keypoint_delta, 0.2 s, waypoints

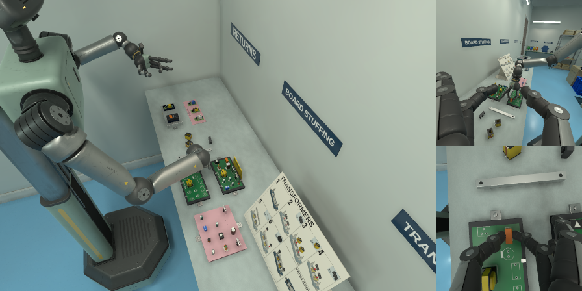R -129 1081 852, -11 92 38, 95 -2 32, 7, tips 0 -14 145, 23 79 145, 0 11 146, -23 79 145. L -316 715 1155, 62 9 -78, -78 1 -62, 39, tips 0 29 145, 23 -99 132, 0 -28 146, -23 -99 132. Base. Camera 1125, 0 73 68, 100 0 0

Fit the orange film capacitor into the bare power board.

R500504500507501502494501498t500507497i500500500m500487494r500500500 L500500500496500497504500503t500501500i500496496m500500500r500496496 B500500500
